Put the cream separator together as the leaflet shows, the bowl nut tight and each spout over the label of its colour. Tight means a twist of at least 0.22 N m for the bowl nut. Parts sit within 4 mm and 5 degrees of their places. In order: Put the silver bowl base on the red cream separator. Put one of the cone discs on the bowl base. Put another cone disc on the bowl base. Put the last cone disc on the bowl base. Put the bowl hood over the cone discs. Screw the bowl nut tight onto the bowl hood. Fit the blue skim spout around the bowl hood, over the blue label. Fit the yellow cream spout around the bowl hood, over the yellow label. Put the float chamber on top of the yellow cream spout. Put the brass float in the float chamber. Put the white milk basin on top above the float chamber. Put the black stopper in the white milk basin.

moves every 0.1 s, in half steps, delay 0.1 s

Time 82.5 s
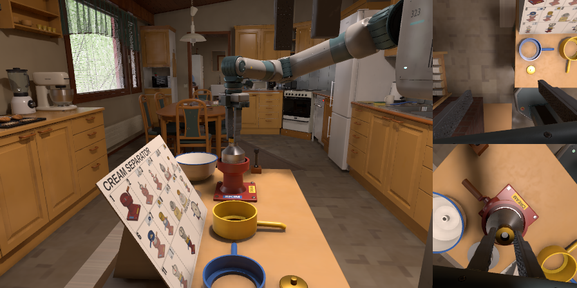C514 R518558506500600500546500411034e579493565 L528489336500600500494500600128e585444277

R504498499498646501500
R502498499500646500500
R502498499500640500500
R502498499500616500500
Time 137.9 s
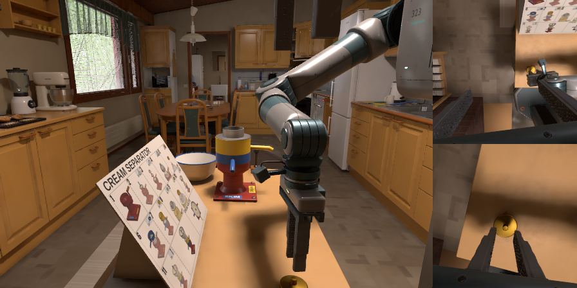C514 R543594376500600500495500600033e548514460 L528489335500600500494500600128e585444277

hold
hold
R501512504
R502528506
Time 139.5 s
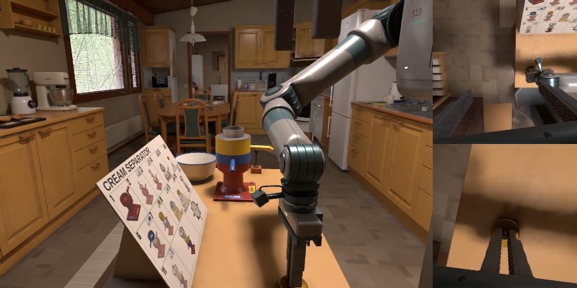C514 R543606376500600500495500600011e552519459 L528489335500600500494500600128e585444277

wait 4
R501498504
hold
hold
R501478504
R501452504
R500416511
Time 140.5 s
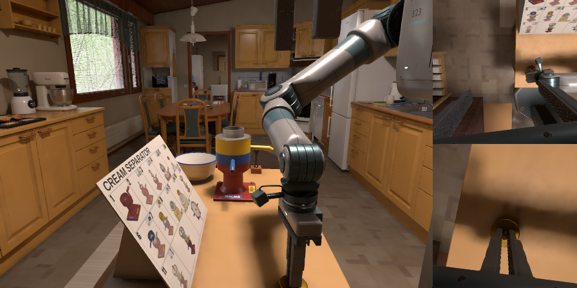C514 R543605377500600500495500600011e551518460 L528489335500600500494500600128e585444277

R497390525e467454530
R492380550e462450556
R487384576
R482400602
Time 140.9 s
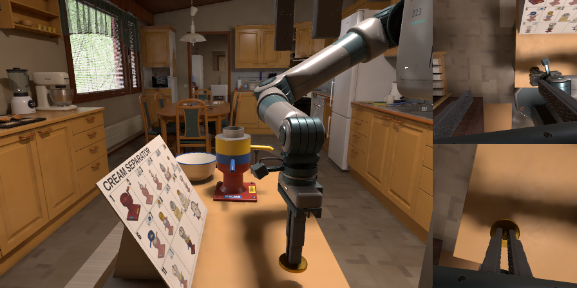C514 R542589381500600500495500600011e545510468 L528489335500600500494500600128e585444277

R481418620
R477430632
R477436636
R476438639
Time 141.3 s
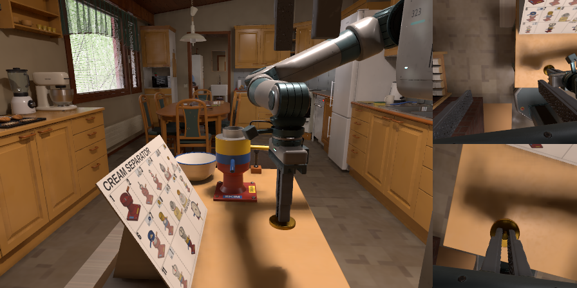C514 R539577396499600500495500600011e541505482 L528489335500600500494500600128e585444277

R476440639
R477440638
R477440636
R477440638
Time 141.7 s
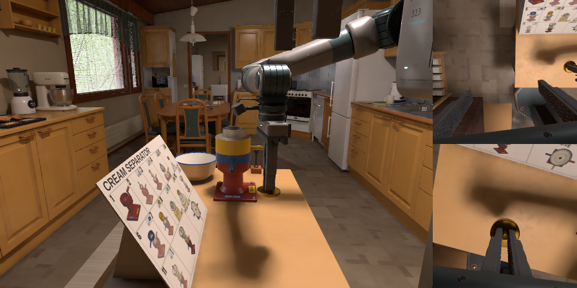C514 R535567418500600500495500600011e540498503 L528489335500600500494500600128e585444277

R476440639
R475440637
R477440636
R477440636
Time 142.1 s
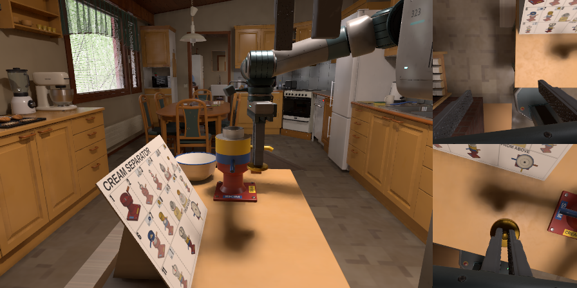C514 R531558440500600500495500600011e544490524 L528489335500600500494500600128e585444277

R477440636
R475440637
R477440636
R477438636
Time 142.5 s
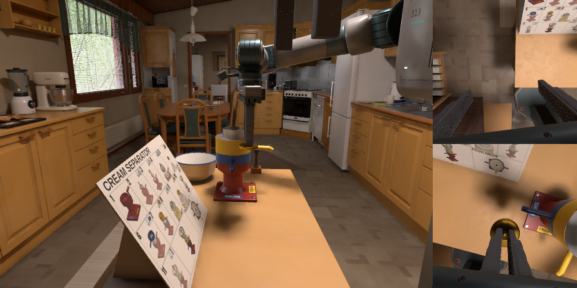C514 R526547464500600500495500600011e555480547 L528489336500600500494500600128e585445277

R477438636
R477440636
R477444636
R476460634
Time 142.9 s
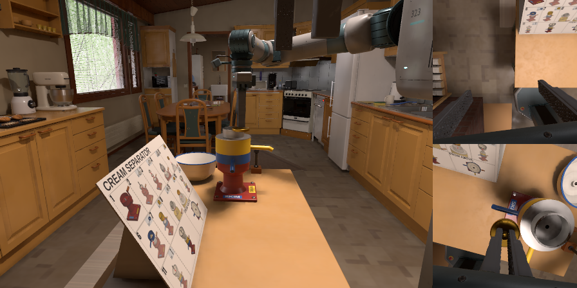C514 R522538486500600500495500600011e567474561 L528489336500600500494500600128e585445277

R477484627
R484526595
R492562557
R499576524
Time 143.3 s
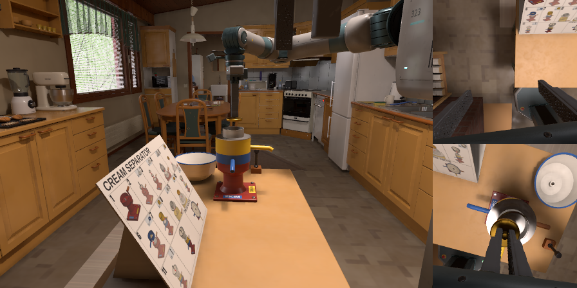C514 R518537504501600499495501600011e575473568 L528489336500600500494500600128e585445277

R499568509
R503542501
R502520499
hold
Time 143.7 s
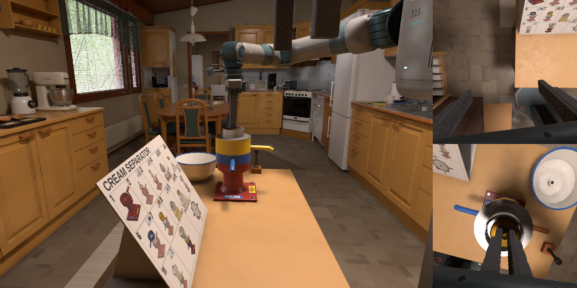C514 R518547506501600500495500600011e576477568 L527489336500600500494500600128e585444277

hold
hold
R502498499
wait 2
R504498499
R503498497
hold
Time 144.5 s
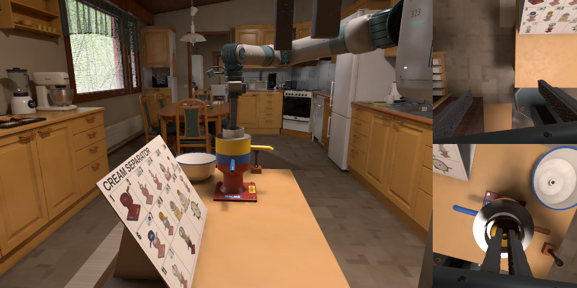C514 R518548506500600500495500600011e576477568 L528489336500600500494500600128e585444277

hold
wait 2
R502500499
R502504499
R504508499
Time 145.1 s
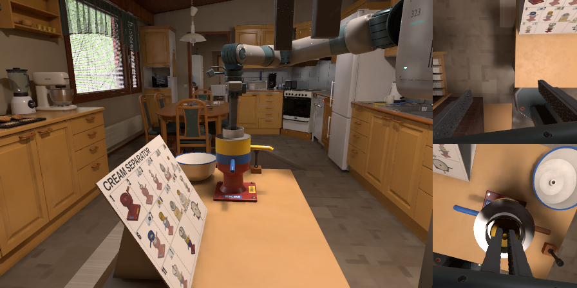C514 R518548506500600500495500600011e576477568 L528489336500600500494500600128e585444277

R504510499
R502510499
R502510499
hold
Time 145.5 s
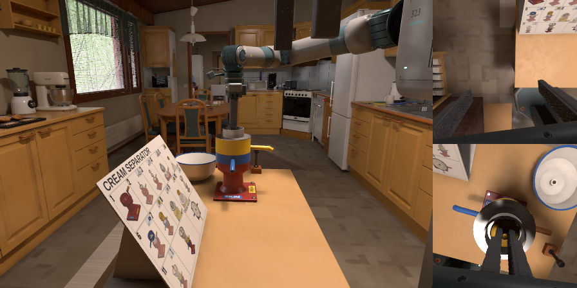C514 R518549506500600500495500600011e576478568 L528489336500600500494500600128e585444277

hold
hold
hold
R502500499500500500515
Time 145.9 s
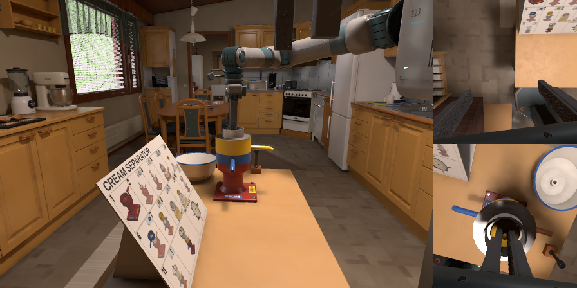C514 R518550506500600500495500600011e576478568 L528489336500600500494500600128e585444277

hold
hold
hold
R503488501
R504470500
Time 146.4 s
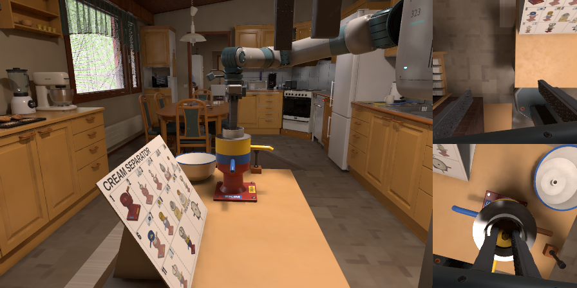C514 R518551506500600500495500600026e576478568 L528489336500600500494500600128e585444277

R500442504
R493414509500504500500
R472414528500514500500
R449446555500526500500e493472498
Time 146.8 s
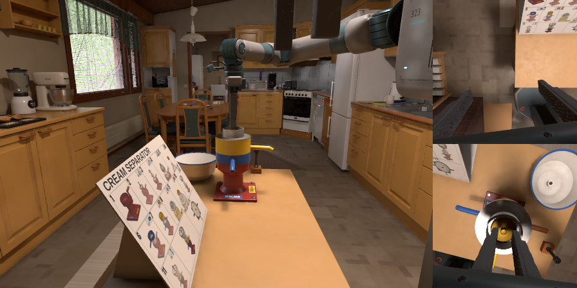C514 R517541507500600500496500600026e576476568 L528489336500600500494500600128e585444277

R426484579500538500500
R414516592500542500500
R409534596501544502500
R409544596501544502500
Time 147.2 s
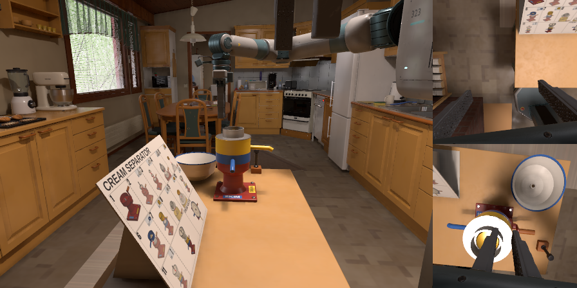C514 R503539520501600499518501598026e575473567 L528489336500600500494500600128e585445277

R414550592503544501524
R419558588503542501500
R427568581503538501500
R434580572501534504500
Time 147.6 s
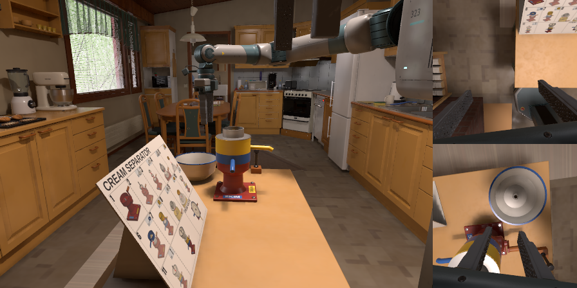C514 R490548534501600499541500591050e570476563 L528489336500600500494500600128e585445277

R445590561501528504500
R456596547503522503500
R469600536503516501500
R477602524503512501500
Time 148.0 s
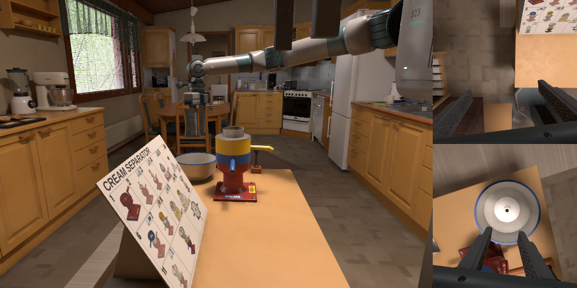C514 R482561543501600499552500585050e566481558 L528489336500600500494500600128e585445277

R487596516
R492582507
R498558505
hold
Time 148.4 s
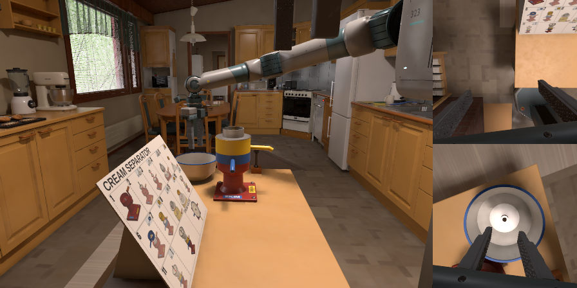C514 R479576545501600500556500583050e562488552 L528489336500600500494500600128e585445277

R503512501
R504502499501500502500
R504500499
hold
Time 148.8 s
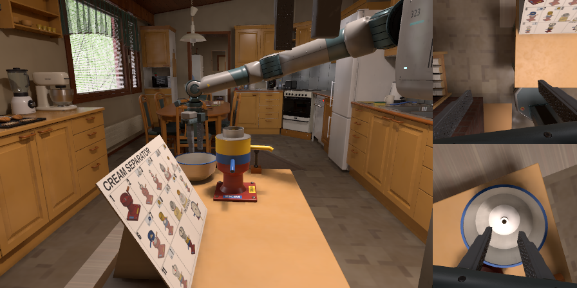C514 R479579545500600500556500583050e562490551 L528489336500600500494500600128e585445277

hold
R502514499
R501532497
R501556497
R501572497
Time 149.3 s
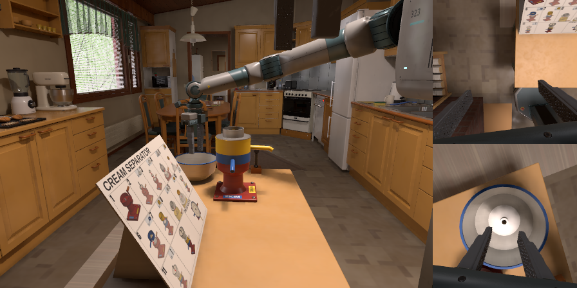C514 R479581545500600500556500583050e562491551 L528489336500600500494500600128e585445277

R501582497
R502586499
R502582499
R504578500
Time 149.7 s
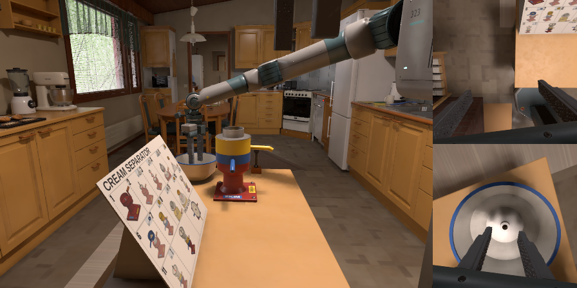C514 R479595545500600500556500583050e559499543 L528489336500600500494500600128e585445277

R504564499
R504550499
R502528499
hold
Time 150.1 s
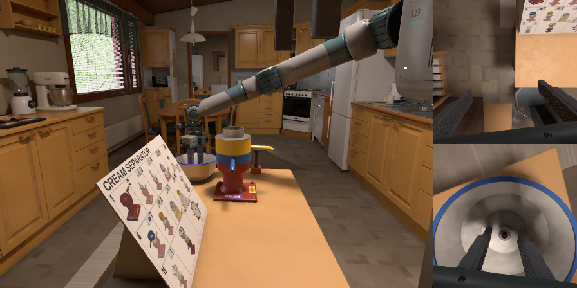C514 R479606545500600500556500583050e557505537 L528489336500600500494500600128e585445277

hold
hold
R504498499500500500460
R504498499500500500460
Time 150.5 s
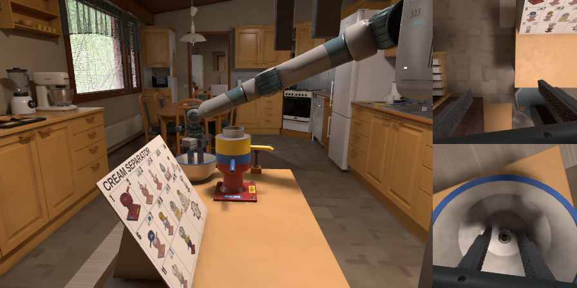C514 R479607545500600500556500583050e557505536 L528489336500600500494500600128e585445277

R504498499500500500460
R504496499500500500490
R504496499500500500490
R504496499500500500490
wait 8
R506476498
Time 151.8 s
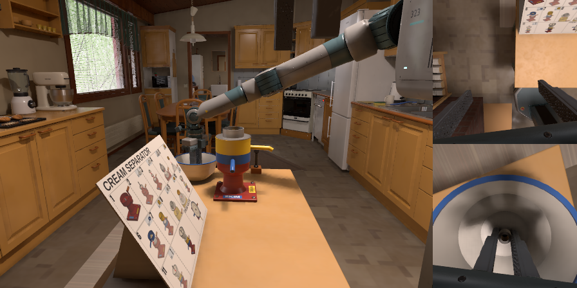C514 R479607545500600500556500583023e557505536 L528489336500600500494500600128e585445277

R506450498
R504412499
R506380498
R510358494498498501500
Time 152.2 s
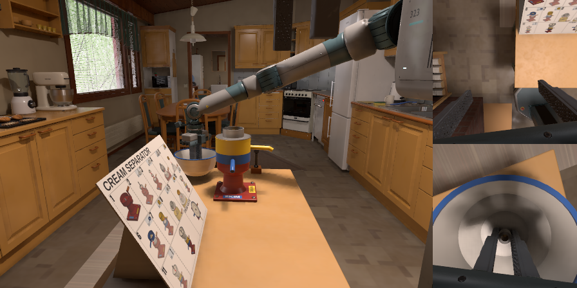C514 R479597545500600501556500583023e560499544 L527489336500600500494500600128e585444277

R515348490498496501500
R519346484500492500500
R525348477500490500500
R532352468499486498500
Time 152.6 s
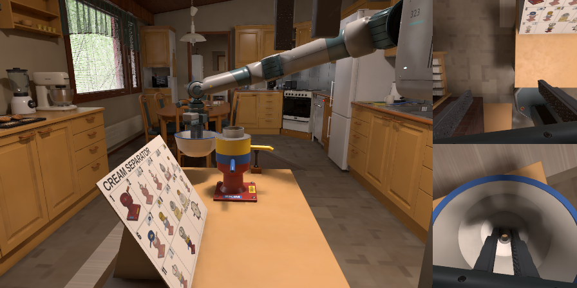C514 R481574543499600501553500585023e565488555 L528489336500600500494500600128e585445277

R539356463499482498500
R548362453499478498500
R557368443499474498500
R568378432497470499500
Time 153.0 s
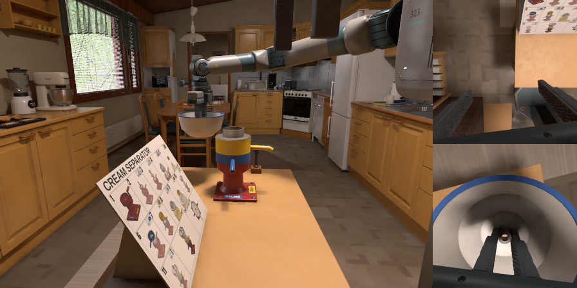C514 R488553536500600501543500590023e570478562 L528489336500600500494500600128e585445277

R576388425499466498500
R583402417499462498500
R589416411499458498500e515468516
R596430406499454498500e514474514
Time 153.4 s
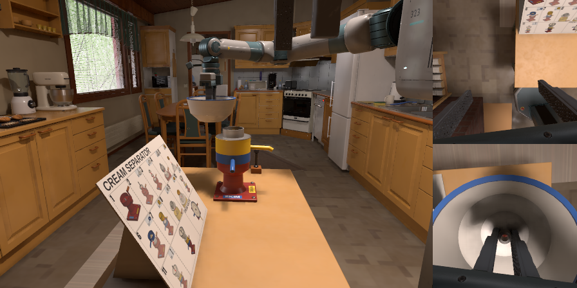C514 R499539525499600501527500596023e573474566 L528489336500600500494500600128e585445277

R598448401499454498500e507480508
R592484407499456498500
R580522419499462498500
R556546446499474498500
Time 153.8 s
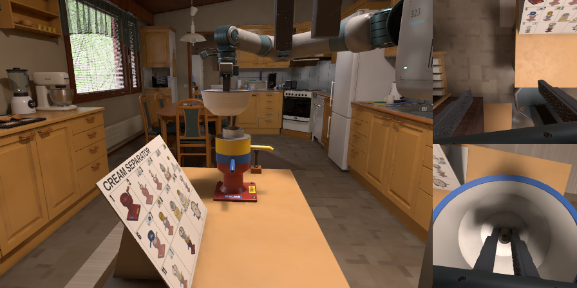C514 R515533509499600501501499600023e576471568 L528489336500600500494500600128e585444277

R531552469
R514536486
R507520495
hold
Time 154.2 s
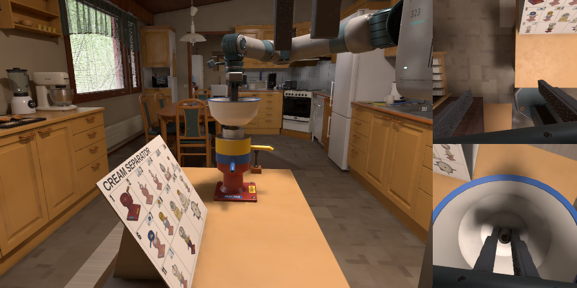C514 R518540506500600500495500600023e576474568 L527489336500600500494500600128e585444277

hold
hold
hold
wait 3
R500496500
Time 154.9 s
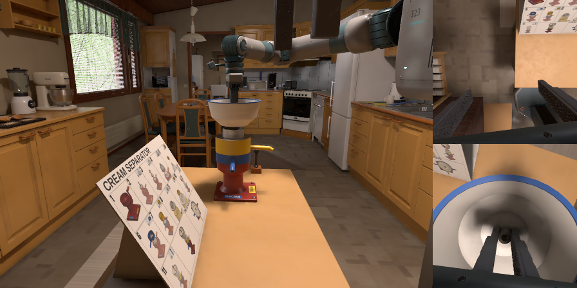C514 R518541506500600500495500600023e576474568 L528489336500600500494500600128e585444277

hold
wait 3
R502496499
R502500499
R502502499
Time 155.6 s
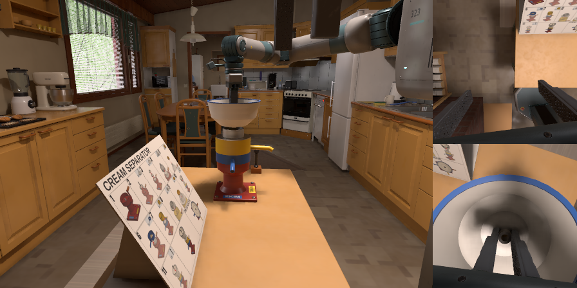C514 R518541506500600500495500600023e576474568 L528489336500600500494500600128e585444277

R502506499
R502506499
R502508499
R502506499
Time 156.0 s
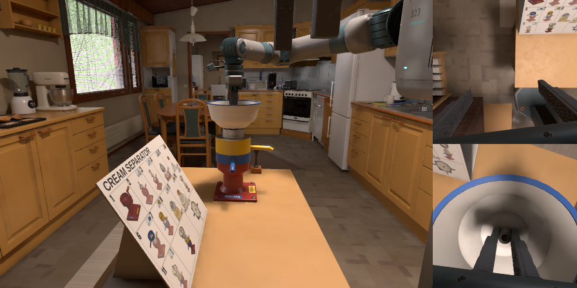C514 R518543506500600500495500600023e576475568 L528489336500600500494500600128e585444277

R502506499
R502504499
hold
hold
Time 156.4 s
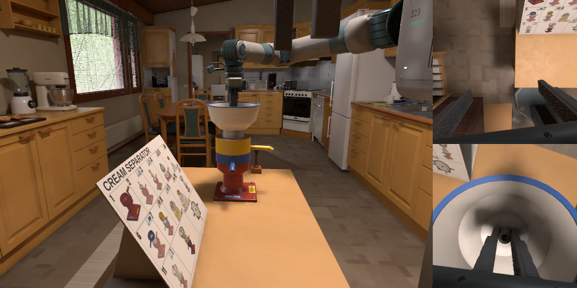C514 R518544506500600500495500600023e576476568 L528489336500600500494500600128e585444277

hold
R502500499500500500516
hold
hold
hold
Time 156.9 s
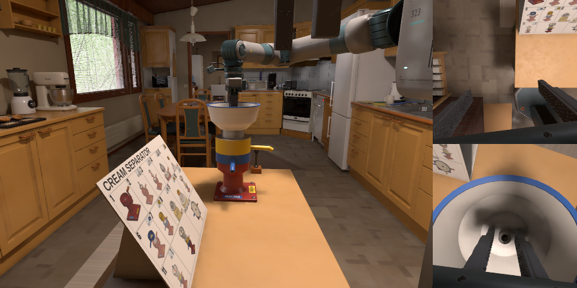C514 R518545506500600500495500600039e576476568 L528489336500600500494500600128e585444277

R504488500
R504468500
R503444501
R502420499
R502406499
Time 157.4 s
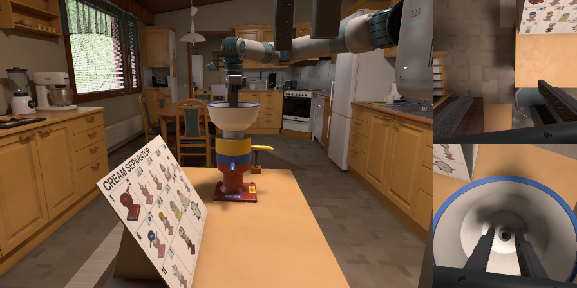C514 R518540506500600500495500600039e576473568 L528489336500600500494500600128e585445277

R502398499
R503390503e490454496
R507378506e493446498
R517378528
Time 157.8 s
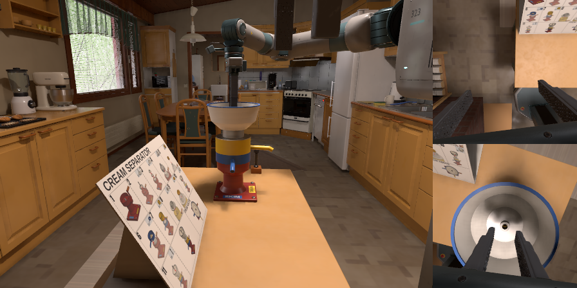C514 R518523506500600500495500600039e575466568 L528489336500600500494500600128e585444277

R536394557
R552428587
R564470608
R569504619
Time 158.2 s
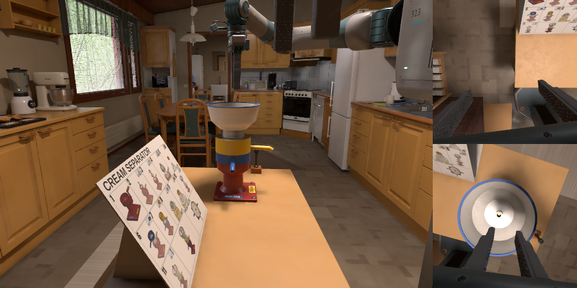C514 R523508515500600500495500600039e584461574 L528489335500600500494500600128e585445277

R570530621
R565544616500500500514
R563556609
R558566602
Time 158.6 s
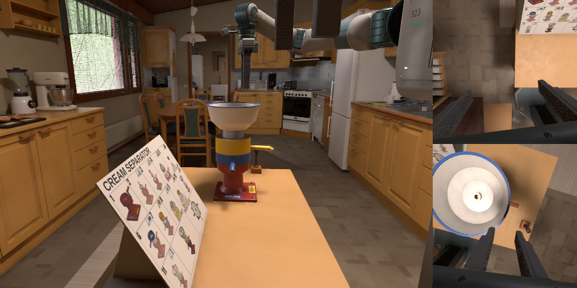C514 R532511532500600500495500600039e599462582 L528489336500600500494500600128e585445277

R554576593
R548586584
R542592574
R538598562
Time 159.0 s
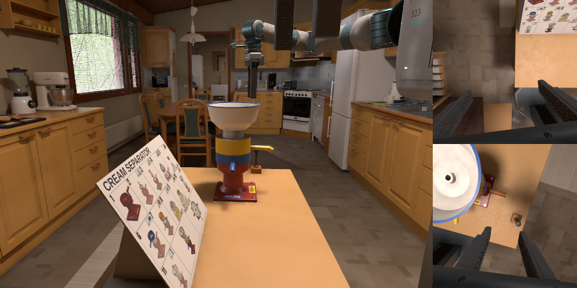C514 R540523547500600500495500600053e616464587 L528489336500600500494500600128e585445277

R532602554
R528604545
R523606536
R520608529
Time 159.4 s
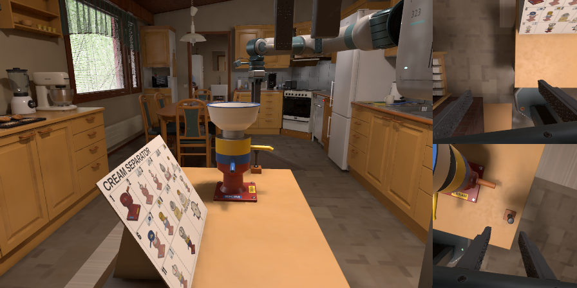C514 R546542558500600500495500600053e625464589 L528489336500600500494500600128e585445277

R515608522
R513606516
R508604510
R507596506
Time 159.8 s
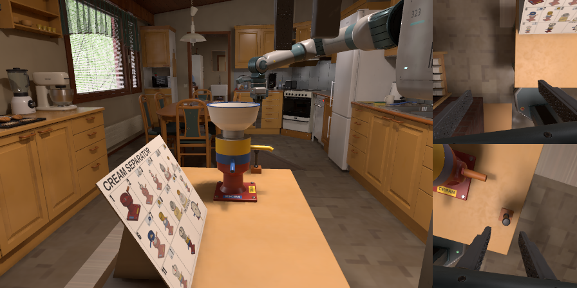C514 R548560561500600500495500600053e624466589 L528489336500600500494500600128e585445277

R505582502
R505558502
R504532499
hold
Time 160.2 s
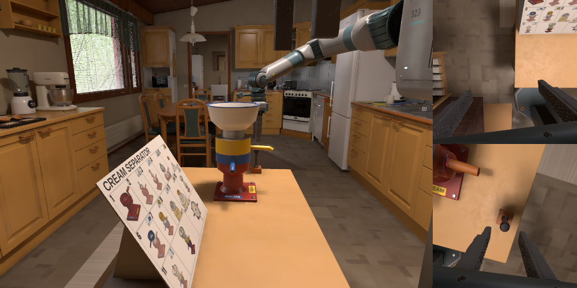C514 R548573562500600500495500600053e621469588 L527489336500600500494500600128e585445277

R502502499
hold
hold
R499512498
R499528498
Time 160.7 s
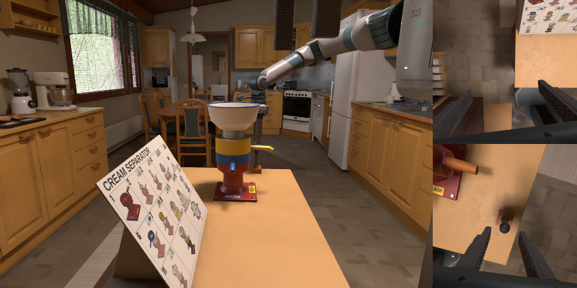C514 R549574562500600500495500600053e621469588 L528489336500600500494500600128e585445277

R499548498
R499558498e469518493
R501556497
R502544499
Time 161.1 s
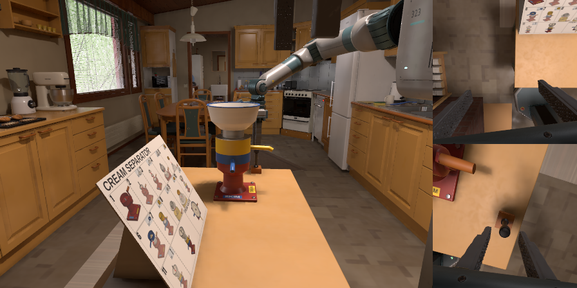C514 R548580562500600500495500600053e618472587 L528489336500600500494500600128e585445277

R502526499
R502512499
hold
hold
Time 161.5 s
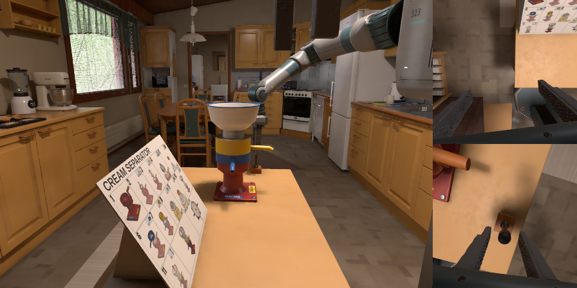C514 R548586562500600500495500600053e616473587 L528489336500600500494500600128e585444277

hold
R502498499500500500460
R502498499500500500460
R502498499500500500460
R502498499500500500490
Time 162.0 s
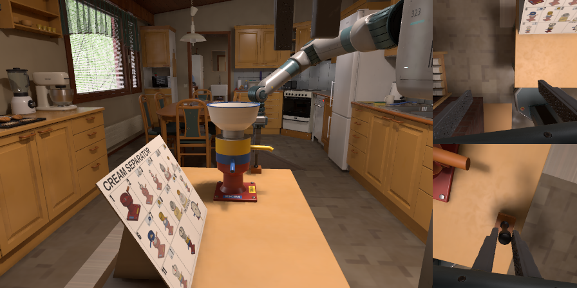C514 R548586562500600500495500600022e616473587 L528489336500600500494500600128e585444277

R501498497500500500490
R501498497500500500490
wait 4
R502478499
R502452499
R502416499
